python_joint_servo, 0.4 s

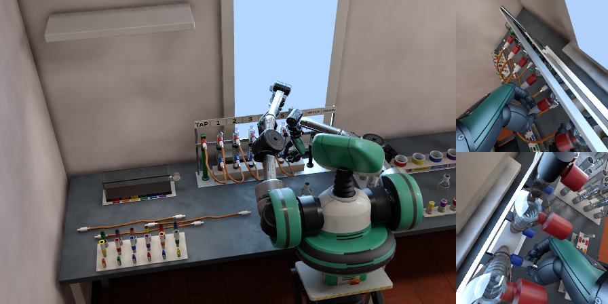R joints 101 6 -83 58 -97 98 -28, 605 29 127, 11 53 -84, -15 -83 -54, 7, tips 13 38 123, 24 59 127, 6 60 126, -10 42 56, -22 41 51. L joints 122 -2 -118 29 -69 116 -67, 608 100 241, -21 -29 -93, 10 -96 28, 7, tips 13 -40 123, 21 -63 126, 5 -62 126, -10 -43 56, -22 -42 51. Torso joints 174. Base. Camera -1059 557 1520, 78 -13 -62, -17 -98 -2
right.servo_j([1.756, 0.110, -1.454, 1.017, -1.695, 1.712, -0.490])
right.gripper.move(0.007)
right.move_thumb(0.013, 0.038, 0.123)
right.move_index(0.024, 0.059, 0.127)
right.move_middle(0.006, 0.060, 0.126)
right.move_ring(-0.010, 0.042, 0.056)
right.move_little(-0.022, 0.041, 0.051)
left.servo_j([2.128, -0.036, -2.054, 0.502, -1.202, 2.016, -1.161])
left.gripper.move(0.007)
left.move_thumb(0.013, -0.040, 0.123)
left.move_index(0.021, -0.063, 0.126)
left.move_middle(0.005, -0.062, 0.126)
left.move_ring(-0.010, -0.043, 0.056)
left.move_little(-0.022, -0.042, 0.051)
torso.move(0.174)
base.move(0.000, 0.000, 0.000)

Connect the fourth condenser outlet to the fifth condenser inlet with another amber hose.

right.servo_j([1.737, 0.139, -1.430, 1.027, -1.693, 1.653, -0.507])
right.gripper.move(0.000)
right.move_thumb(0.024, 0.085, 0.090)
right.move_index(0.018, 0.029, 0.110)
right.move_middle(0.004, 0.032, 0.109)
right.move_ring(-0.010, 0.043, 0.056)
right.move_little(-0.022, 0.042, 0.051)
left.servo_j([2.119, -0.019, -2.031, 0.474, -1.188, 1.984, -1.188])
left.gripper.move(0.000)
left.move_thumb(0.023, -0.085, 0.091)
left.move_index(0.020, -0.034, 0.112)
left.move_middle(0.005, -0.033, 0.109)
left.move_ring(-0.011, -0.044, 0.056)
left.move_little(-0.022, -0.042, 0.050)
